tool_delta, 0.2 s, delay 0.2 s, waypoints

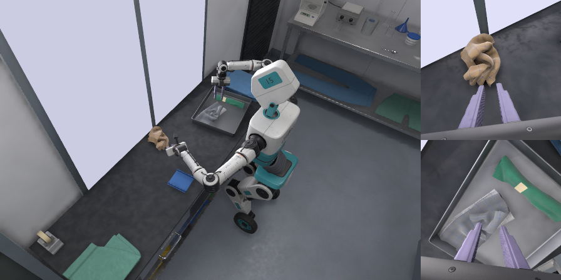R 143 1506 1615, -5 99 -15, 100 6 8, 39. L -181 1578 1187, -35 71 60, 86 0 51, 25. Base. Camera 1639, 4 78 62, 100 -6 0

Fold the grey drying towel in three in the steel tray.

R496481514498504467504 L500500500499499501500 B500500500
